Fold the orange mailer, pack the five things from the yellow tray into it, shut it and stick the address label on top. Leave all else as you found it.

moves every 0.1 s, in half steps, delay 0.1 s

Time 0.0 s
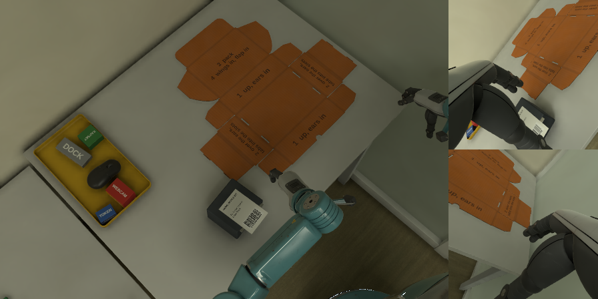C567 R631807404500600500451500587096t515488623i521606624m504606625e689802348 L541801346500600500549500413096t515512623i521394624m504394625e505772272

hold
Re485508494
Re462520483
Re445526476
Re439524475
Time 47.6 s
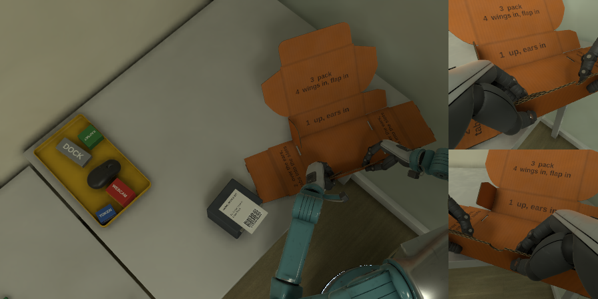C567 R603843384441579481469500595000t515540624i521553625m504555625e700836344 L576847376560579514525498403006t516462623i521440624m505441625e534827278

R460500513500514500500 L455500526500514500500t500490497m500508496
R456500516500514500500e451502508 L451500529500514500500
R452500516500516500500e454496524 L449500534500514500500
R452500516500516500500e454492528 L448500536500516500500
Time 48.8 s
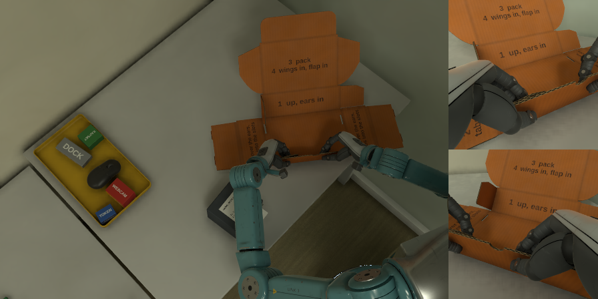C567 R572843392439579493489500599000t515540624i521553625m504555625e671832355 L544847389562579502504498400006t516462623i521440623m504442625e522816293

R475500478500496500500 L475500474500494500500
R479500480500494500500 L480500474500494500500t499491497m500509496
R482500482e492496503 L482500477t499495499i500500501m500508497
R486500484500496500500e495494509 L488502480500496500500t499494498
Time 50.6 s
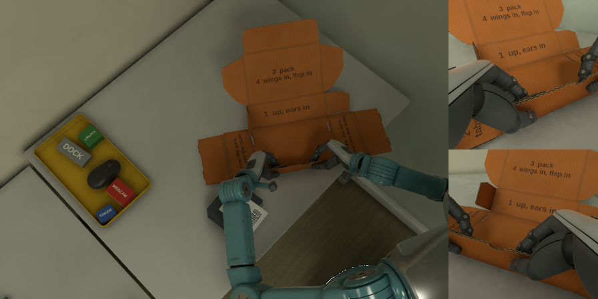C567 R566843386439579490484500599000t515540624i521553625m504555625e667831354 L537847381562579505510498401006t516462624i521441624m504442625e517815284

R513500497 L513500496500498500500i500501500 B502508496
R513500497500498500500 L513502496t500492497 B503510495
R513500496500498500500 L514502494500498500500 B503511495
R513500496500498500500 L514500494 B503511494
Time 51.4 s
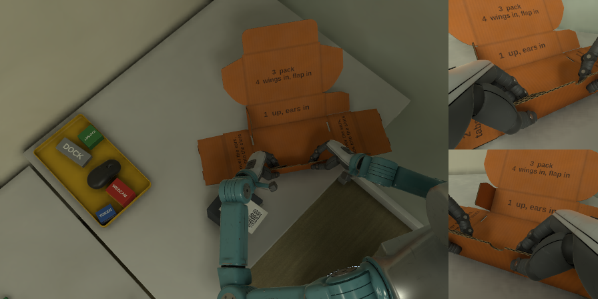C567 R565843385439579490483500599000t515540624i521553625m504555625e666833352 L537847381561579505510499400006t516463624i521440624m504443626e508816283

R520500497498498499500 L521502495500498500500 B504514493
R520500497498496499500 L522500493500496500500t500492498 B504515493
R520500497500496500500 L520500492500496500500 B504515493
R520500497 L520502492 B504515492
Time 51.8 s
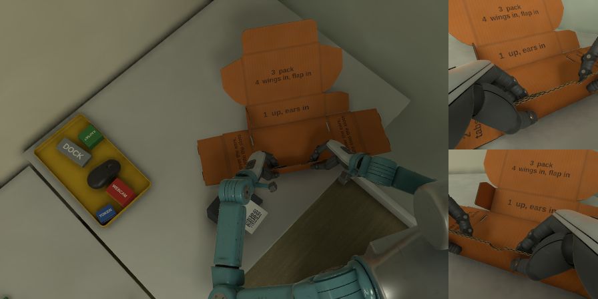C567 R565843385440579490483500599000t515540624i521553625m504555625e665833350 L537847381561579505510499400006t516463624i521441624m504443625e502817283

R521500495500498500500 L522500491498496499500t500491497m501508496 B504516492
R521500495500496500500e526498507 L522500491t500489496i500502499 B505516492
R521500495500496500500 L522502491500496500500t500491497i500501499 B505516492
R521500498500496500500 L522502491i500501500 B504516492
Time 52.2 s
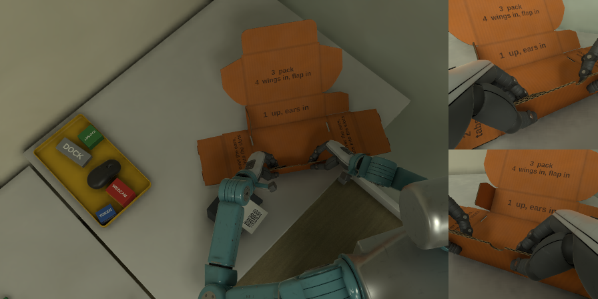C567 R565843385439579490484500599000t515540624i521553625m504555625e665833350 L537847381561579505510498400006t516463624i521441624m505443626e496819284

R522500496500496500500 L522500491500496500500 B504517492
R521500495 L522500491 B505517492
R520500497498496499500t503513495 L522500493500496500500 B505516492
R521500498 L522500493 B504516492
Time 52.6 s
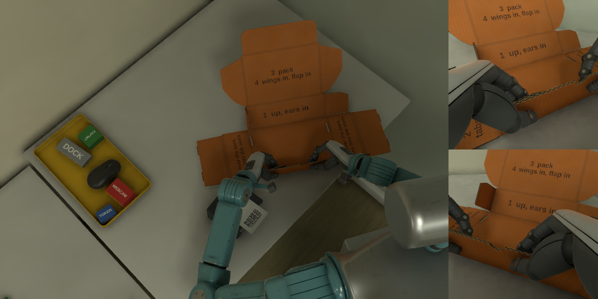C567 R565843385439579490484500599000t515540624i521553625m504555625e664833348 L536847381561579505510498400006t516463624i521440624m505443625e490820285

R522500496500496500500 L522500491500498500500 B504516492
R521500495 L522500491498496499500 B504515493
R520500497500498500500 L522502493 B504515493
R520500497500496500500 L522500493500498500500 B504515493
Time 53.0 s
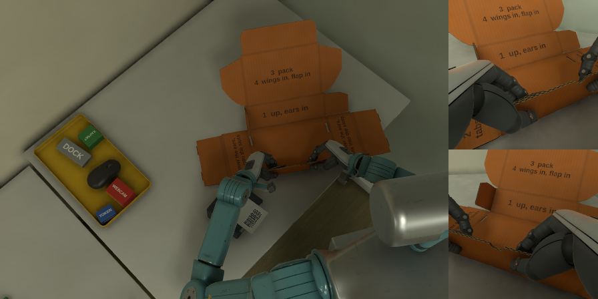C567 R565843385439579490484500599000t516540624i521553625m504555625e664832346 L536847381561579505510498401006t516463624i521440624m505443625e486822287

R518500496 L520500492500498500500 B504515493
R518500496500498500500 L520500492500496500500 B504514493
R518500496500498500500 L520502492 B504513493
R515500497500496500500 L517500493500498500500 B504513494
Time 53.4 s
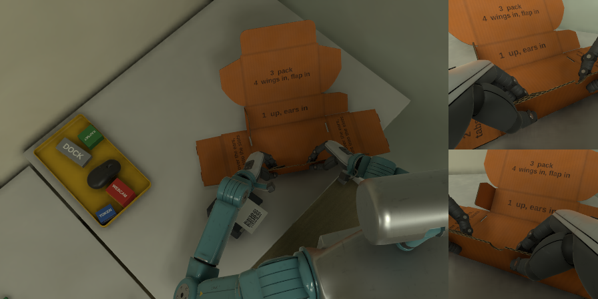C567 R564843385439579490484500599000t516540624i521553625m504555625e663832344 L536847381561579505510498401006t516463624i521440624m505443625e482824288

R515500497 L516500495500498500500 B503512494
R515500497 L516502495500496500500 B503511494
R515500497500498500500 L517500493 B503511495
R513500497 L514500494 B503510495
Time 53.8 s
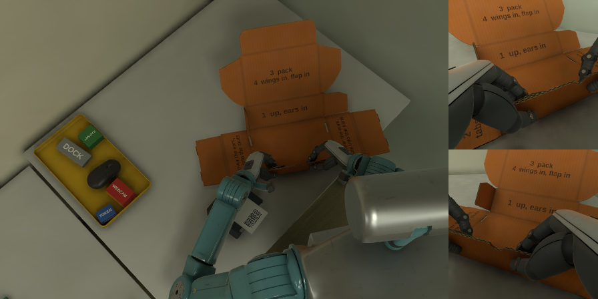C567 R564843385439579490484500599000t516540624i521553625m504555625e663831342 L536847381561579505510499401006t516463624i521440624m505443625e479826289

R510500498500498500500 L511502497498498499500 B502509495
R510500498 L513500497 B502508496
R510500498500498500500 L511500497500498500500 B502507497
R508500497 L509500496 B502507497
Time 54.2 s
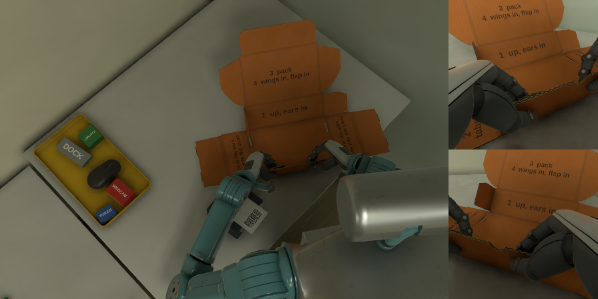C567 R564843385439579490484500599000t516540624i521553625m504555625e663830341 L536847381561579505510498401006t516463624i521440624m505443625e477827291

R508500497 L508500497 B502506497
R505500498 L506500496i500502499 B501505498
R504500500498498499500 L505502498500498500500i500501499 B501503498
L505502498 B501502498
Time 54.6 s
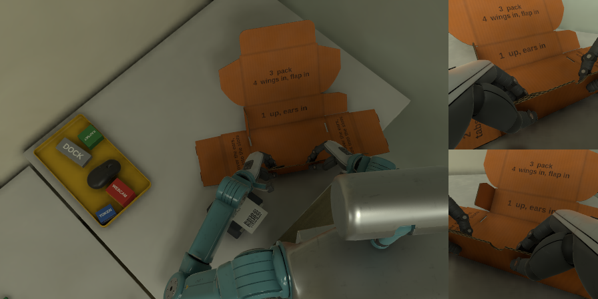C567 R564843385439579490484500599000t516540624i521553625m504555625e662829340 L536847381561579505510498400006t516463624i521441624m505443625e476828291

R502500501 Lt500490497i500502500m500509496
Lt500488496i500504499
R501500498 Lt500487496m500510495
Re505496503
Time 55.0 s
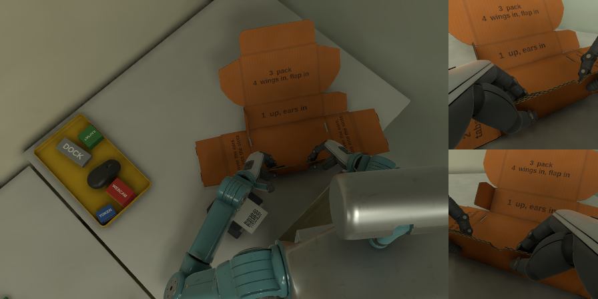C567 R564843385440579490483500599000t516540624i521553625m504555625e663829341 L536847381561579505510498401005t516462624i521441624m505443625e476828291

hold
L500500500
hold
hold
R503500513 L503500513
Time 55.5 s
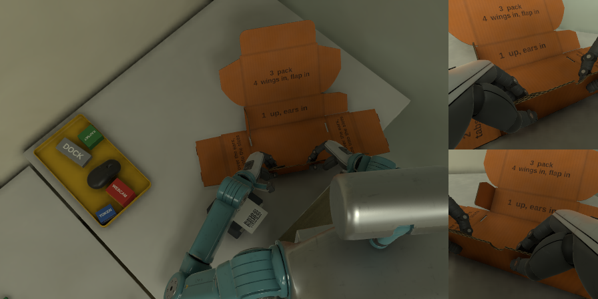C567 R564843385440579490483500599000t516540624i521553625m504555625e663828341 L536847381561579505510498401005t516462624i521441624m504443625e476828291

R506500523500502500500 L507500526500502500500
R509500531 L508500533
R508500529 L507500530
R505500516 L504500518
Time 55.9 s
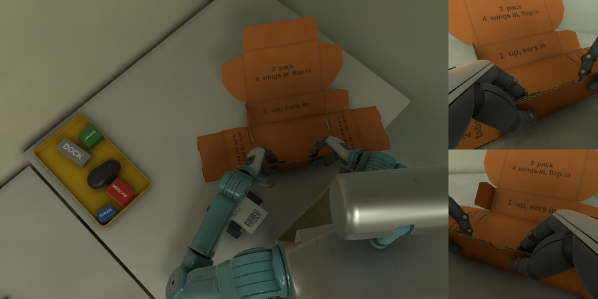C567 R566843390440579490484500599000t516540624i521553625m504555625e664827343 L537847386561579504509498400005t516462624i521441624m504443625e478829297

R502500505
hold
hold
Rt501506497i500496498m500498499 L502494488502498505500t500494498i500502500m500505498
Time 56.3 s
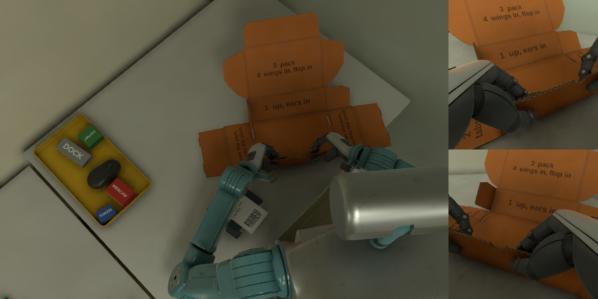C567 R566843391440579490484500599000t516540624i521553625m504555625e664827344 L538847387561579504509499400005t516462624i521441624m504443625e478829298

Rt500501500i500500501m500500501 L502486479503498508500t500501500i500501500m500501500
Rt500499500i500501500m500501500 L489488483502498505500i500499500m500499500
Rt500499500i500502500m500502500 L471492492500498504500t500501500i500499500m500498500
Rt500499499i500503499m500502499 L458496499500500504500t500501500i500497500m500497500
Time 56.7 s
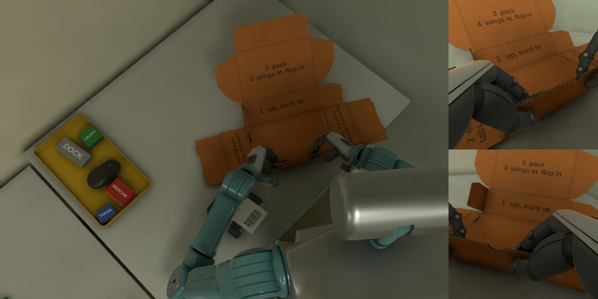C567 R566843391440579490484500599003t516538624i521554625m504557625e664827344 L535845384558581506511500401009t516464624i521440624m504442626e476828295

R500494500t500498500i500504500m500503500 L453496500500500504500t500502500i500497500m500497500
R500468500t500491500i500510500m500509500 L451496499498496508500t499511500i500489500m500490500
R503440504501500498500t500485500i500514500m500513500 L451494499498490512500t499519499i500481500m500486499
R515436523508498493500t500482500i500518500m500515500 L453494500497482519500t499515500m500488500
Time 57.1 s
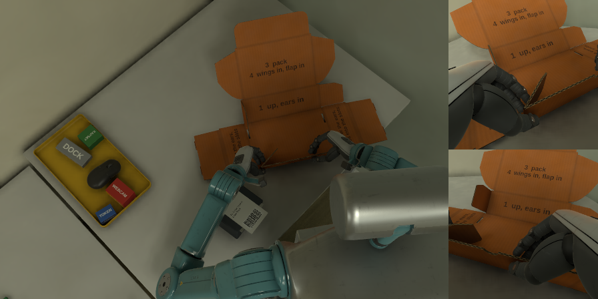C567 R566837392440579490484500599020t516530624i521563625m504565625e663826347 L524844384552585508514500401029t515474624i521428625m504432625e471824294

R529448549514494487500i500514500m500512500 L457490505496482525500t500507500i500493501m500493500
R548468577515492483500t499492500 L464468517503514520500i500502500
R561484596514492485500 L472446528512554511500i500505501
R563490605514494487500e539448534 L483438538516572508500i500505500
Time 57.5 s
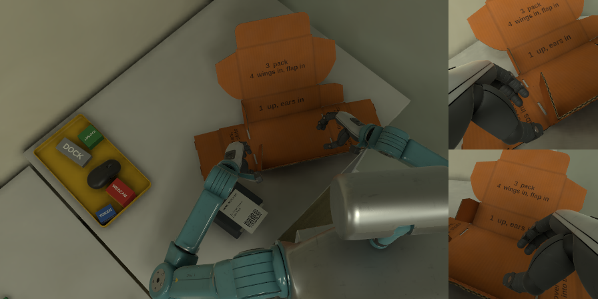C567 R576829407449586496479492597045t515517624i521577625m504577625e668817356 L516838387541591505503505400042t515481624i521423625m504426625e464818299

R564492607514494487500 L499440549518570509500
R561494608514494487500 L529444567516554513500
R559496609511496488500 L558454579514538516500
R552504612499506493500 L583470579511530522500
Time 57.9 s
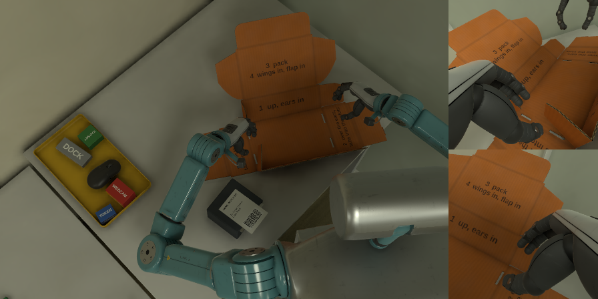C567 R589828430458591502474485595046t515516624i521577625m504577625e672808362 L521826400533594500462514409041t515481624i521426625m504425625e464811319

R547514614488514501500 L598488568509528527500
R538528614478518507500 L605520554508526533500
R531538610478520509500 L603548544507522535500
R514548595481514515500 L586562531505512530500
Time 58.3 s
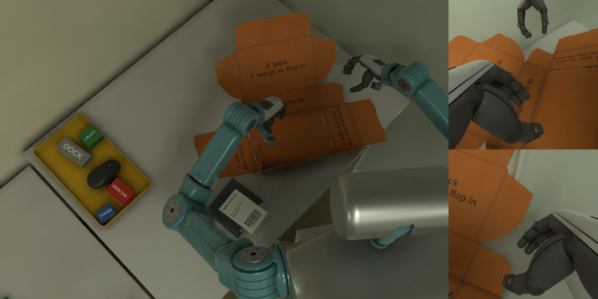C567 R598833454454589495485498599046t515516624i521577625m504577625e662803372 L542830413511599500442506419041t515481624i521426625m504425625e480809341

R499556576485508520500 L566564520502504519500
R487566543491504527500 L549570514500498509500
R477574510496502534500 L539574511500494504500
R480558494500502527500 L524566506500494504500
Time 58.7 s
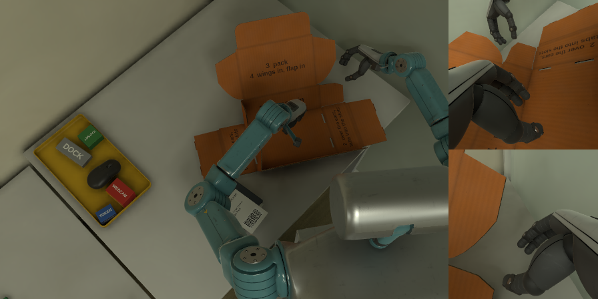C567 R595846464438578490488503599046t515516624i521577625m504577625e649804376 L553845417501600500441501419041t515481624i521426625m504425625e492812345

R491526495 L511552501
L501544498
R498500499500502500500 L500536500
L500522500
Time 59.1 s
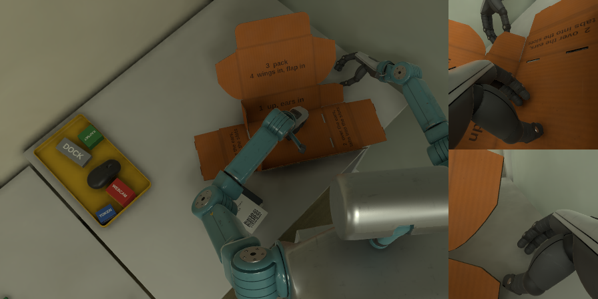C567 R594849464434574491489502599046t515516624i521577625m504577625e648806375 L554853417500600501442500418042t515483624i521426625m504426625e494815343

L498520499t500498500
hold
Lt500497500i500501500m500501500
Lt501492499i500504499m500502499
Lt501487498i500507499m500504499
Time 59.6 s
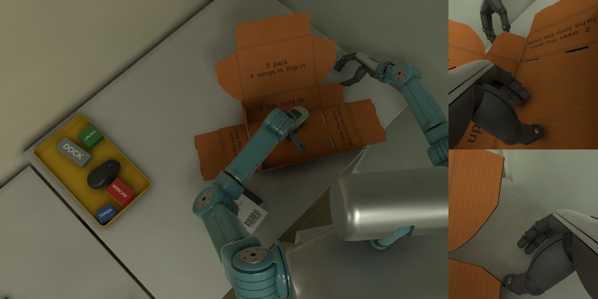C567 R594849464434574491489502599046t515516624i521577625m504577625e648806375 L555853417500600500442500418042t515483624i521426625m504426625e494815343

hold
R501502503 Li500503500m500501500
Lt501491499i500499500m500499500
Lt500493500i500497501
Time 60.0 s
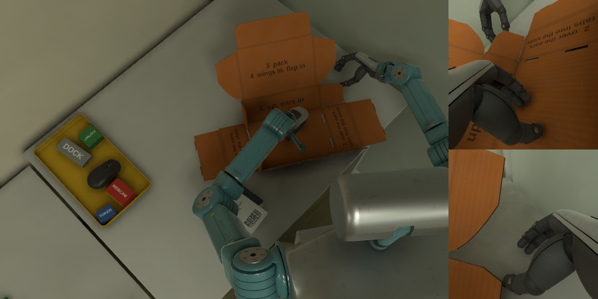C567 R594849464434574491489502599046t515516624i521577625m504577625e648806375 L554853417499600500442499418035t515480624i521432624m504429624e494815343

Lt500496501i500496501m500498501
Lt500499501i500496501
R493506496500498504500 Li500496500
R477516484501494516500 Lt501500500i500497500m500499500
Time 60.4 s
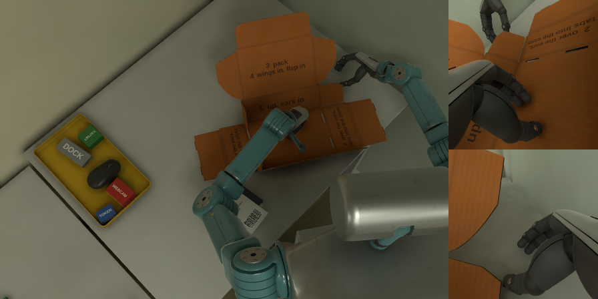C567 R594849464433574491489502599046t515516624i521577625m504577625e648806375 L555853417499600500442500418035t515479624i521430625m504427625e494815343

R474516464501494521500 Lt501500500
R491498444 Lt500501500
R506478431500502504500
R503472434499506502500 Lm500499500
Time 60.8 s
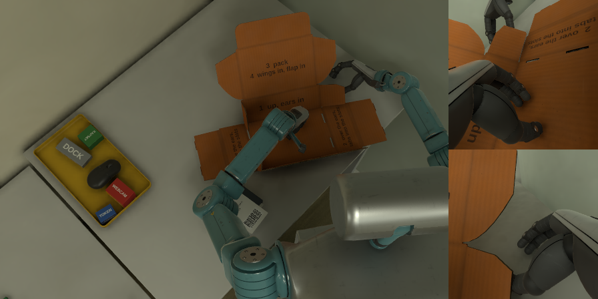C567 R591849454427567490486500599046t514516624i521577625m504577625e656814366 L555853417499600500442500418037t515480624i521428625m504427625e495815344

R490474445493512505500t501500500 Li500498500
R480482456478520516500t501500501e527514469
R474494464462526525500
R464504475459526528500 Li500499501
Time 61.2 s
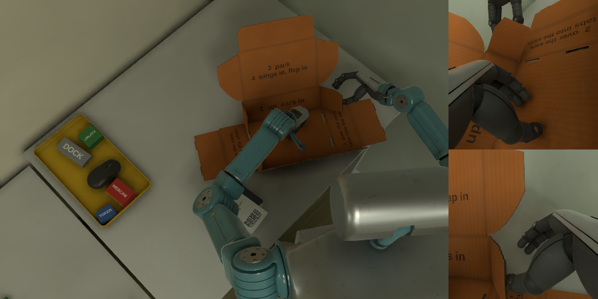C567 R589844443421561492498510599045t514517624i521577625m504577625e662818358 L555853417500600500442500418038t515480624i521427625m504427625e495815343

R452510489461522527500t502498500 Lt500498500i500501500
R443514514465512525500 Lt500497500
R443512532473502522500
R465508525485498512500 Lt500498500
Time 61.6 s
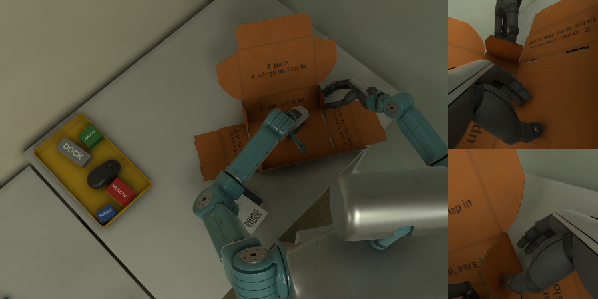C567 R578845442410541488505537593047t515515625i521577625m504577625e652820361 L555853417500600500442500418038t515480624i521427625m504426625e495815343

R486502509 Lt500499500
Rt501501500
R499502502
R495504504499500502500t500504500i500497500m500497500 Lt500497500
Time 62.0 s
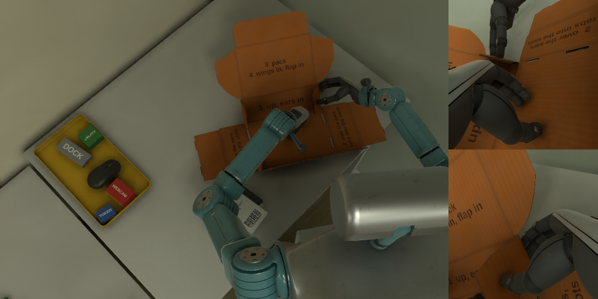C567 R575846444408538486503541591047t516515624i521578625m504577625e650819363 L555853417500600500442500418038t515480624i521427625m504426625e495815343

R482508509491494509500t499509500i500492500m500491500 Lt500496500i500501500
R468512515485488517500t499512500i500489500m500488500 Lm500501500
R462514517481488519500t500512500i500489500m500488500
R466514514485490517500t500500499i500501500m500495500
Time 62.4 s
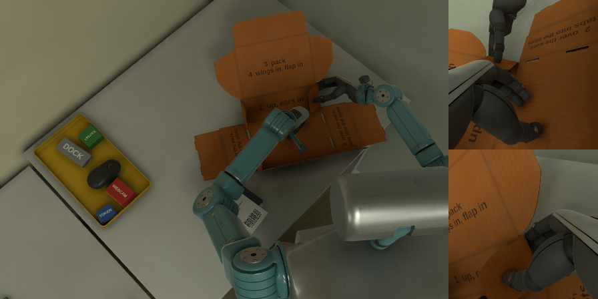C567 R570847446407528478494548588030t515523625i521569625m504568625e641816368 L555853417500600500442500418038t515480624i521427625m504427625e495815343

R475512510491496509500t501502499i500501500m500502500 Lt500497500
R485508503496500503500t501502499 Lt500498500m500499500
R495506502t501507499i500496499m500500499 Lt500499500i500500501
R497504501
